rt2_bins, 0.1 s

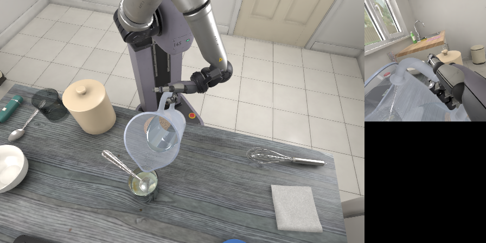R 383 -216 208, 52 -78 -34, -82 -57 5, 0, tips 46 84 66, 19 35 49, 5 37 44, -10 36 42. Camera 678 -364 684, -43 30 -85, 52 85 4

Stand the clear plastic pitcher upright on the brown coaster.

0 128 128 128 128 128 128 255 128 128 128 128 128 128 128 128 128 128 128 128
